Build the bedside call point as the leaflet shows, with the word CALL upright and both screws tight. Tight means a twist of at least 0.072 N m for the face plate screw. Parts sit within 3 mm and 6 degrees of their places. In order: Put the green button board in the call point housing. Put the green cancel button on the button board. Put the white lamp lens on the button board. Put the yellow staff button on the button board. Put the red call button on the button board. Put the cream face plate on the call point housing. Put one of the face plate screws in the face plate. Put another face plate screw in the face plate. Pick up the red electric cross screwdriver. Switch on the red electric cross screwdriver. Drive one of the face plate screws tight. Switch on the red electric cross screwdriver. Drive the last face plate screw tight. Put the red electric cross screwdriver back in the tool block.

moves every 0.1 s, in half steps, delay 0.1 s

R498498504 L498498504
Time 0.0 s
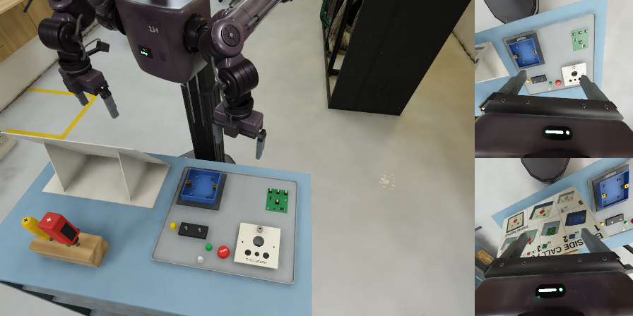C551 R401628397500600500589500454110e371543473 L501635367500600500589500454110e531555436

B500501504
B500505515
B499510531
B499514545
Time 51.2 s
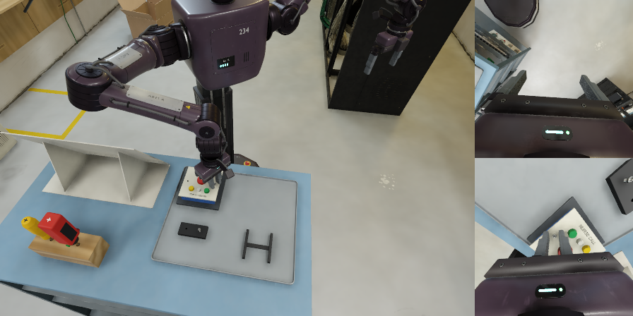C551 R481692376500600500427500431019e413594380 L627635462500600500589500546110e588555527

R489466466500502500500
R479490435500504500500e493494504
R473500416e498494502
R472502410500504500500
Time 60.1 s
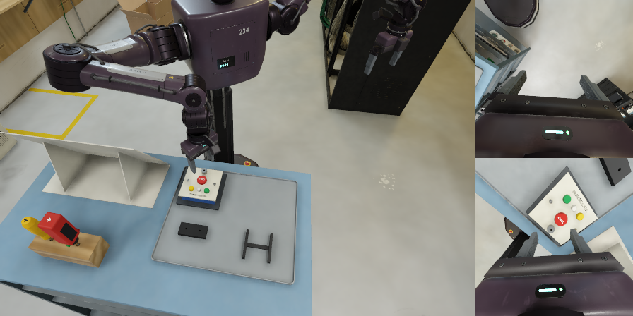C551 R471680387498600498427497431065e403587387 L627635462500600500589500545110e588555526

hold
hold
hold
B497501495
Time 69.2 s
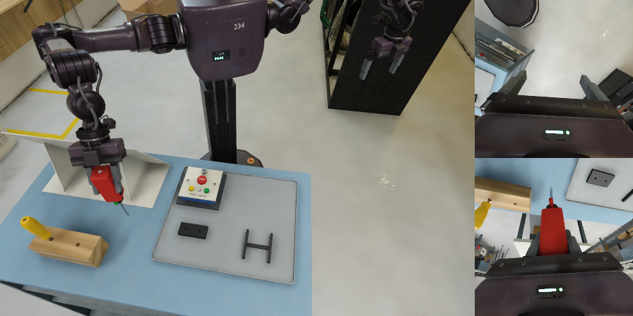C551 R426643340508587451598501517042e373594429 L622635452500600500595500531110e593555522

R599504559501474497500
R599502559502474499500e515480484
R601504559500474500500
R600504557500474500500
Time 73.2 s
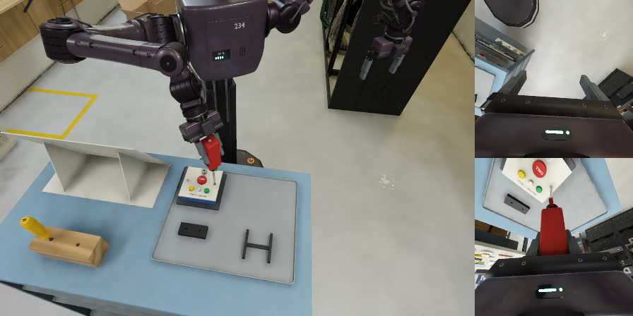C551 R484654373531587462577500563042e390584413 L622635452500600500595500531110e593555522

R496512501
hold
R496512501
hold
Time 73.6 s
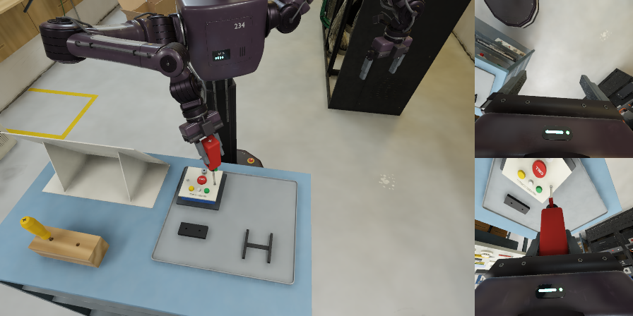C551 R484654373531587462577500563042e390584413 L622635452500600500595500531110e593555522

hold
hold
hold
R496512501
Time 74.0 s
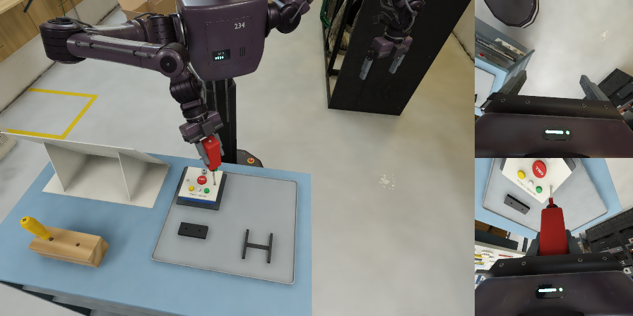C551 R484655373531587462577500564042e391584412 L622635452500600500595500531110e593555522

hold
hold
R496510501
hold
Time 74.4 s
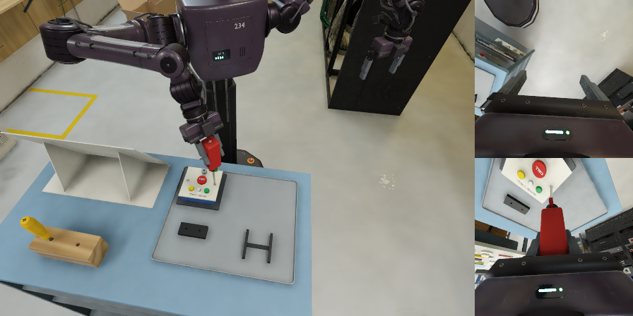C551 R484655373531587462577500564042e390584412 L622635452500600500595500531110e593555522

hold
hold
hold
hold
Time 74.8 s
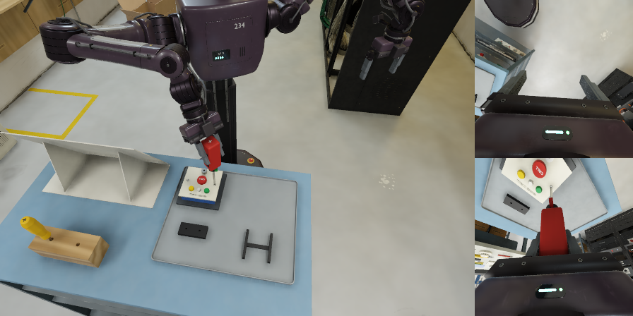C551 R484655373531587462577500564042e390584412 L622635452500600500595500531110e593555522

hold
hold
hold
hold
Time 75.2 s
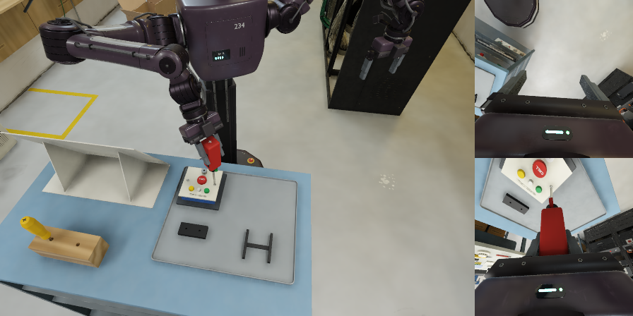C551 R484655373532587463576500565042e390584413 L622635452500600500595500531110e593555522

R494512502
hold
hold
hold
hold
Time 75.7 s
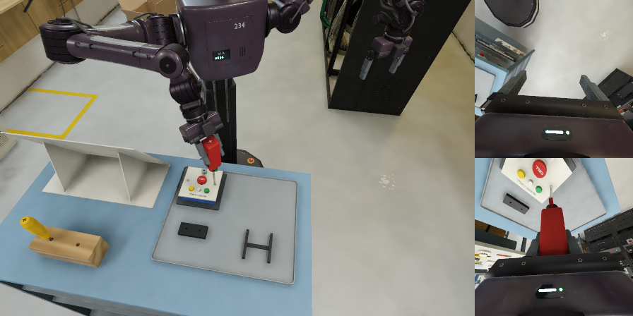C551 R484655373531587462576501565042e390585413 L622635452500600500595500531110e593555522

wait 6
R496514501
hold
hold
R496506501502496499500
R496494501502492499500
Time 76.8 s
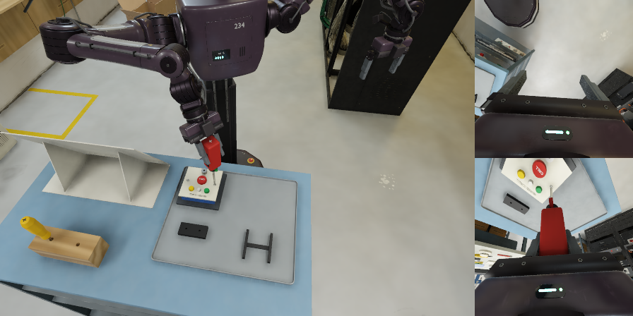C551 R484655373532587463576501566042e390585413 L622635452500600500595500531110e593555522

R497472503500492500500
R491452505500494500500
R462464512
R427490516
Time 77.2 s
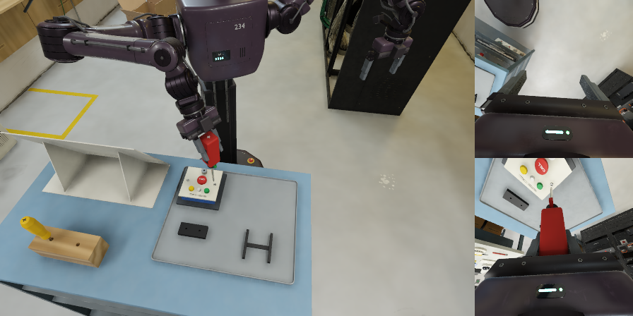C551 R481649374533588465573500569042e386585416 L622635452500600500595500531110e593555522

R411502518
R412504516
R432504512
R454502508500500500500
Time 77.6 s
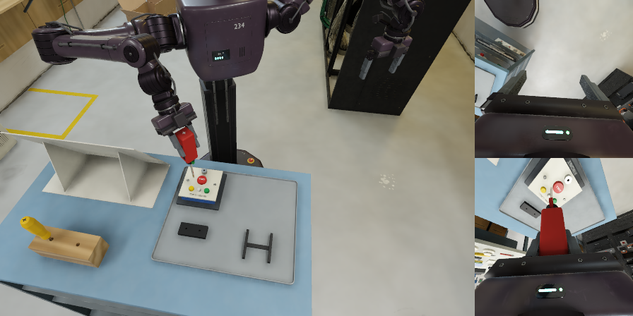C551 R463650377534587465573500569042e372595429 L621635452500600500595500531110e593555522

R477500506
R493500505
hold
hold
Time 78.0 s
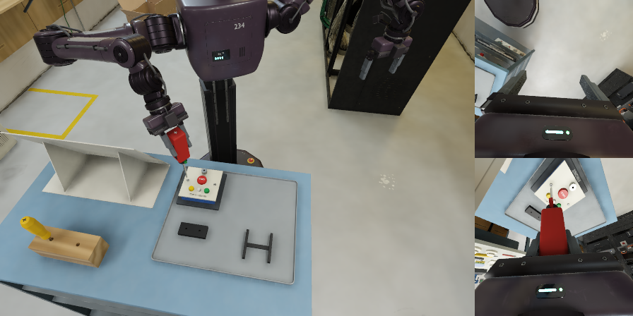C551 R460650377534587464573500569042e370598432 L622635452500600500595500531110e593555522

hold
R498508501
R498520501499500498500
R499524503
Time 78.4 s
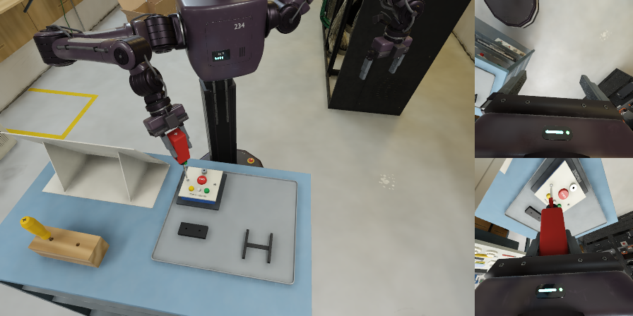C551 R460653377534587464573500569042e370599432 L622635452500600500595500531110e593555522

R499518503
R499514503498500501500
hold
hold
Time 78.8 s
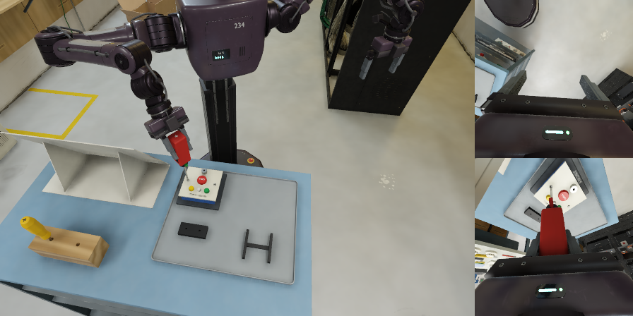C551 R460654377534587463573500569042e370599432 L622635453500600500595500531110e593555522

hold
hold
hold
hold
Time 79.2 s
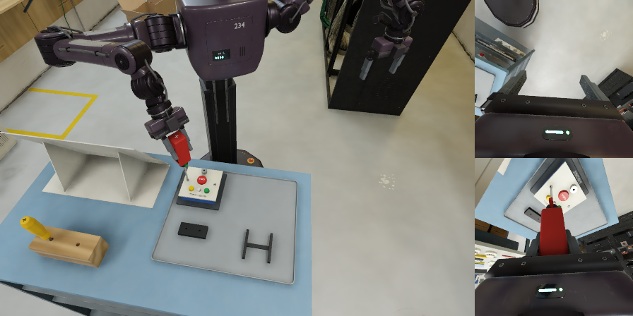C551 R460654377534587464573500569042e370599432 L622635452500600500595500531110e593555521

hold
hold
hold
hold
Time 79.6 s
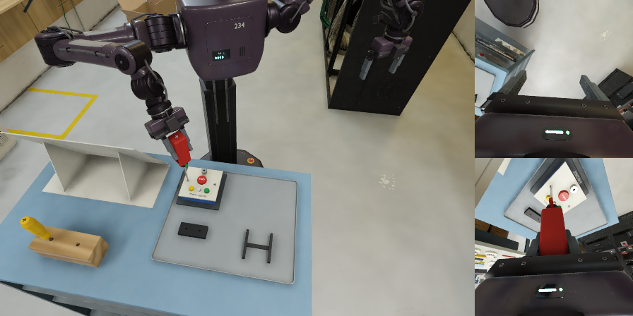C551 R460654377534587464573500569042e370599432 L622635452500600500595500531110e593555521

hold
hold
R498512501
hold
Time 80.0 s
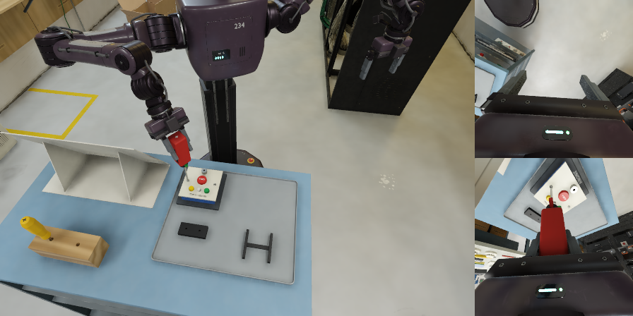C551 R460654377534587464573500569042e370599432 L622635452500600500595500531110e593555521

hold
hold
hold
hold
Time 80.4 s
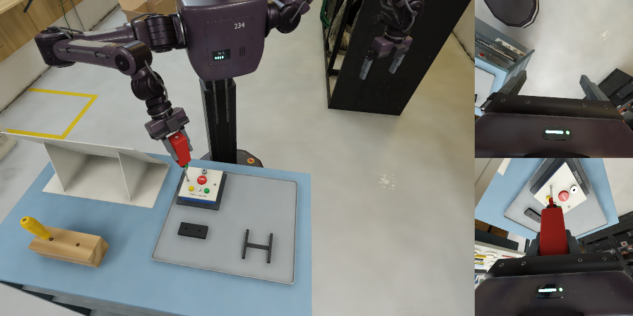C551 R460655377534587464573500569042e370599432 L622635452500600500595500531110e593555521

hold
hold
R499512503
hold
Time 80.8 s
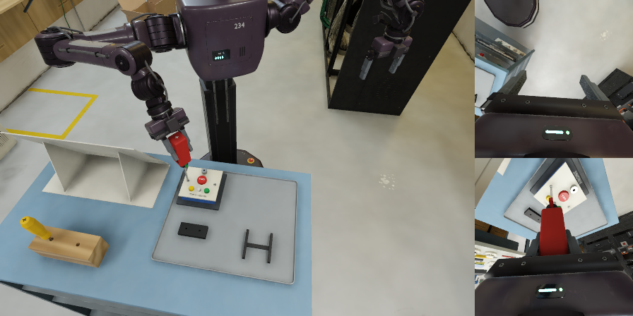C551 R460655377534587464573500569041e370599432 L622635452500600500595500531110e593555522

hold
hold
hold
hold
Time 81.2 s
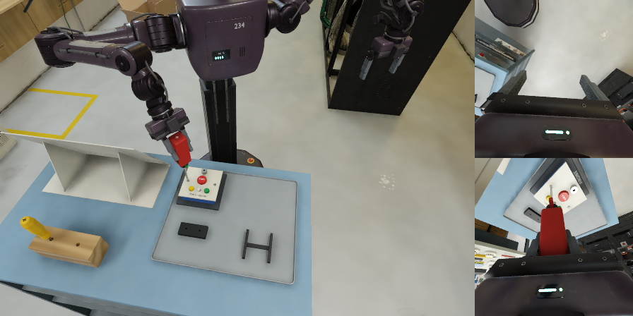C551 R460655377534587464572500569042e370599432 L622635452500600500595500531110e593555522

R496510501
hold
hold
hold
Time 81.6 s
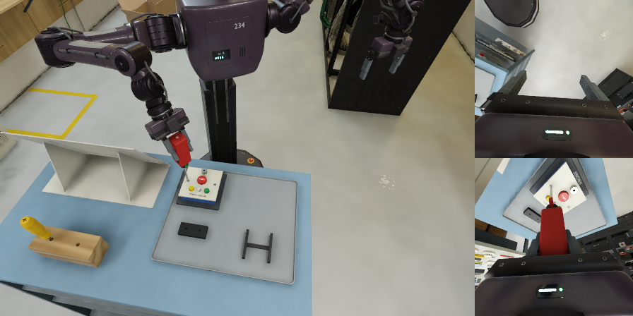C551 R460655377535587465571500570042e370599432 L622635452500600500595500531110e593555522

hold
hold
hold
R496512501
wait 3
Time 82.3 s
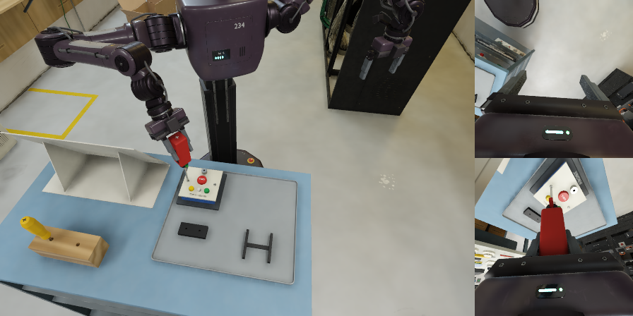C551 R460655377535587464572500570042e370600432 L622635452500600500595500531110e593555522

hold
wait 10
R498506501500496500500
R499494503500492500500
R499472503500492500500
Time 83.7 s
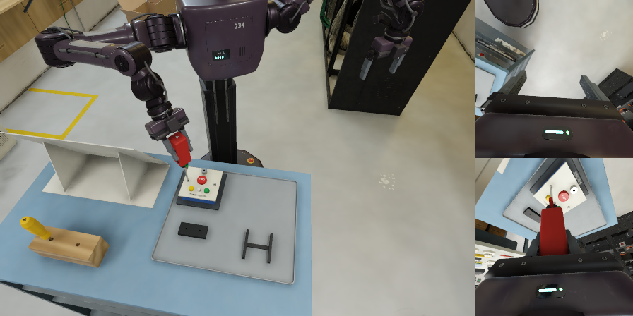C551 R460655377536587465570500572042e369600433 L622635452500600500595500531110e593555522

R495452498500494500500
R478460470e502486499
R459482436e500488500
R448492417e505496492
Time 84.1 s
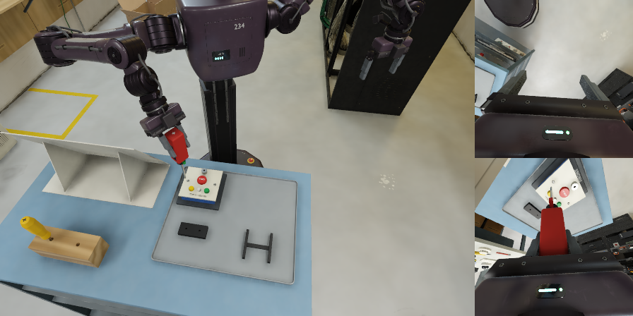C551 R457648372537587466568500574042e369598433 L622635452500600500595500531110e593555522

R440496413e507496489
R433496418500506500500
R428492422498516501500
R419494432498530501500
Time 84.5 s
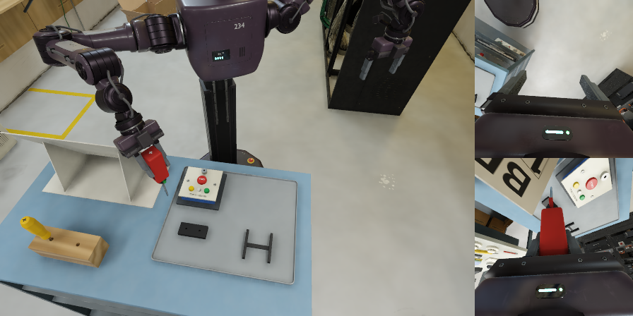C551 R444648352536587466570499571042e371597431 L622635452500600500595500531110e593555522

R412494436498544501500
R406494443500550500500
R403492446500550500500
R401490447498550501500e506488493
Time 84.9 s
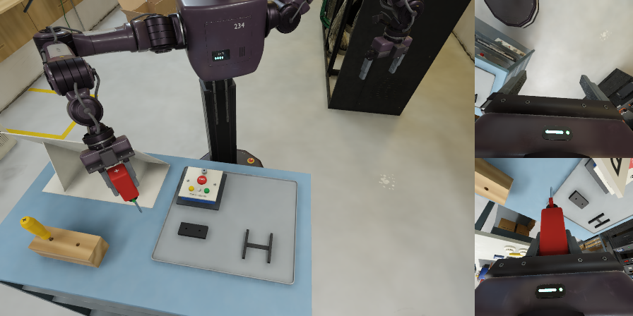C551 R424647338523587456589500546042e371598431 L621635452500600500595500531110e593555522

R402490449498550501500
R403484451498550501500
R403486453500548500500
R411488454500546500500
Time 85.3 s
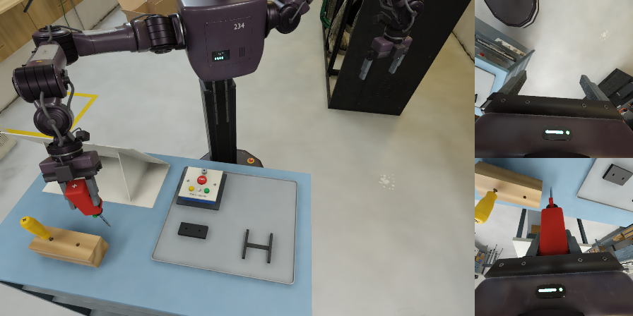C551 R400645324503587451600500506042e373595428 L621635452500600500595500531110e593555522

R419492460500542500500
R440498471499530503500
R463504482499518503500
R483504494498508501500e509492490
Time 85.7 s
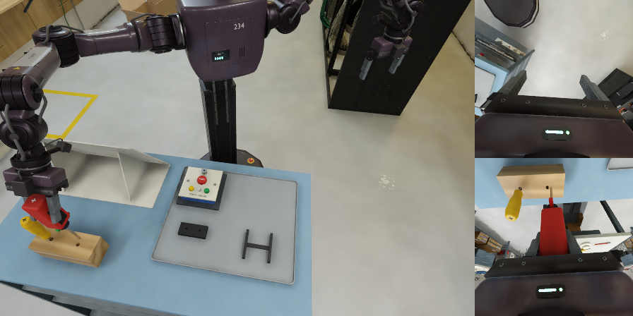C551 R386646317492587451599500484042e377593422 L621635452500600500595500531110e593555522

hold
hold
hold
hold
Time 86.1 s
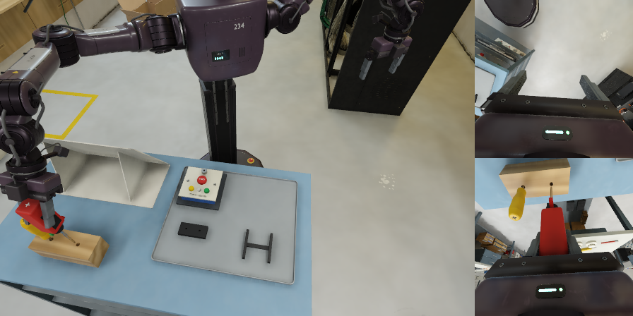C551 R385646316491587451598500482042e377592423 L621635452500600500595500531110e593555522

hold
hold
hold
R504496505
hold
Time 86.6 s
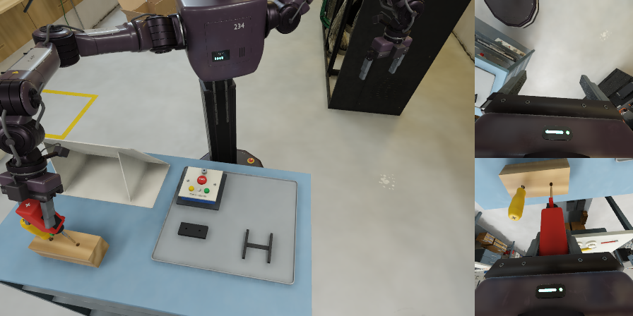C551 R385646316491587451598500482042e377592423 L621635452500600500595500531110e593555522

hold
hold
R500506504
R500520504
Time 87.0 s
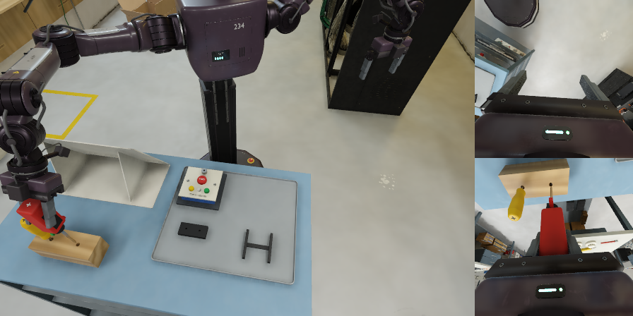C551 R385647316491587451598500482042e377593423 L621635452500600500595500531110e593555522

R500528504
R500528504
R500530504
R501532504500502500500
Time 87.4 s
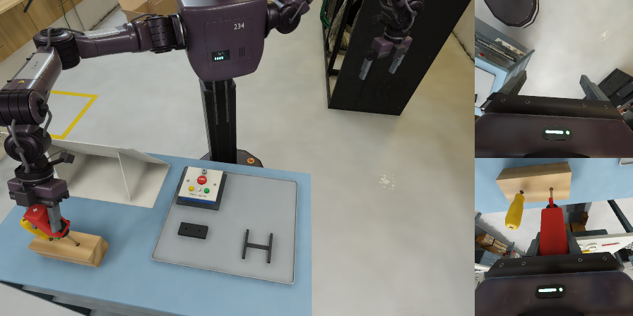C551 R385655316491587451598500482042e376595423 L621635452500600500595500531110e593555522

R501532504
R501532504
R501532504
R501528504
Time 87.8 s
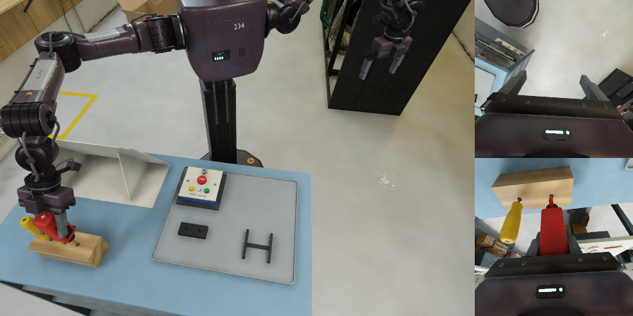C551 R385663316490587451598500481042e376597423 L621635452500600500595500531110e593555522

R501514504
R501502504
hold
hold
R501496504498500501524
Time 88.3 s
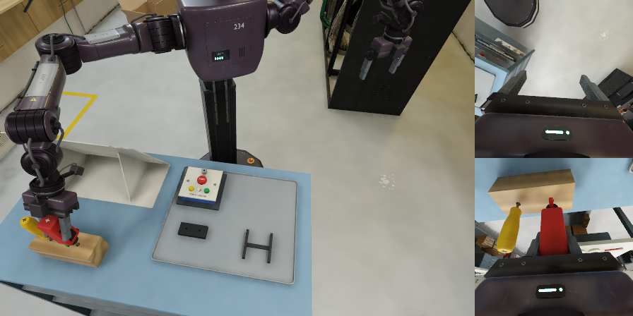C551 R385666316491587451598500481042e376598423 L621635452500600500595500531110e593555522

hold
hold
hold
hold
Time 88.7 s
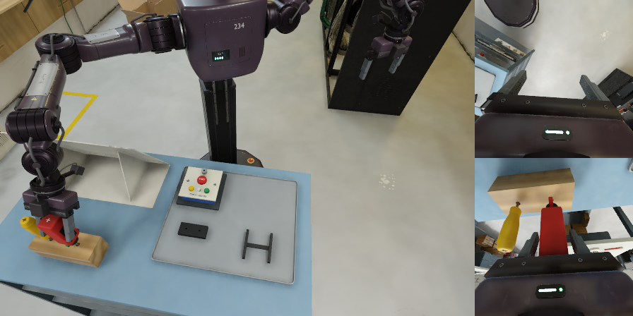C551 R385665317490586450598500481066e376598423 L621635452500600500595500531110e593555522

hold
R499486503
R500460504
R501434504e507478495
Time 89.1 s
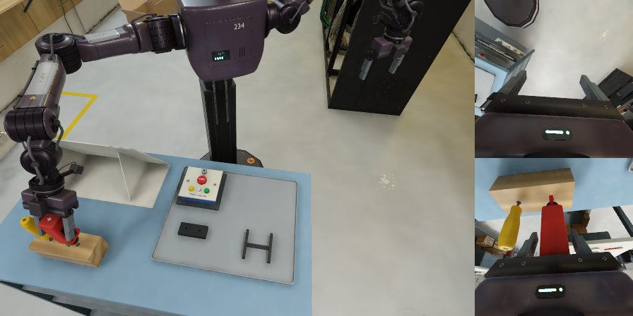C551 R385661316490586450598500481066e376597424 L621635452500600500595500531110e593555522

R503422508e509472495
R507416514
R515420529
R522432541
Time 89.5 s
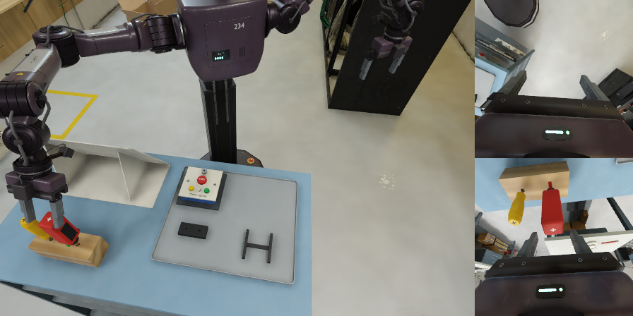C551 R387644319491586450598500481066e375593425 L621635452500600500595500531110e593555522

R524448549
R524466547
R518478538
R511490524
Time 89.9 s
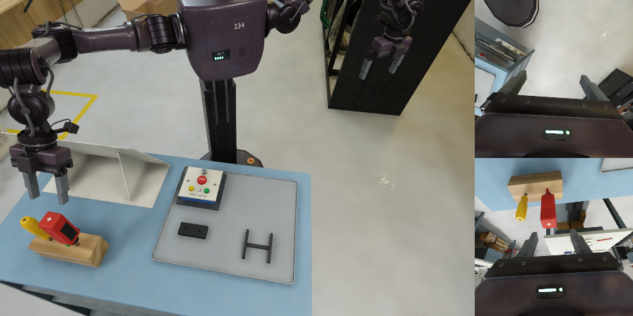C551 R392636329490586450598500481066e372594429 L621635452500600500595500531110e593555522

R506496511
hold
hold
R499498503
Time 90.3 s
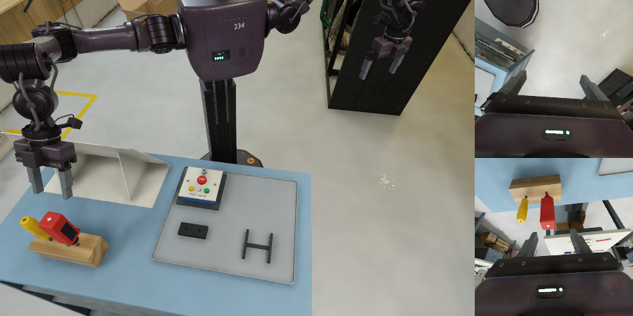C551 R392635330490586451598500481066e372594429 L621635452500600500595500531110e593555522

hold
hold
hold
hold
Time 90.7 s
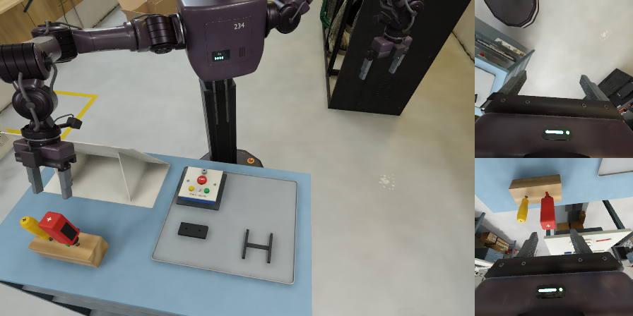C551 R392635330490586451598500481066e372594429 L621635452500600500595500531110e593555522

hold
hold
hold
hold
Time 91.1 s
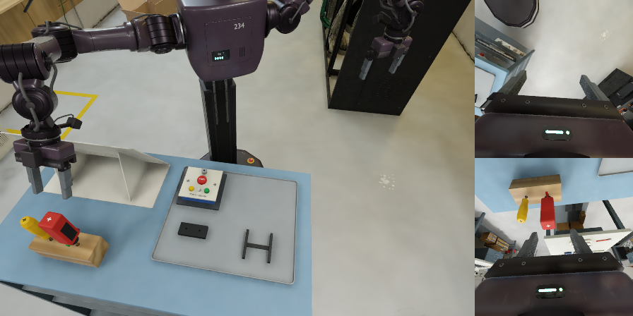C551 R392635330490586451598500481066e372594429 L621635452500600500595500531110e593555522

done
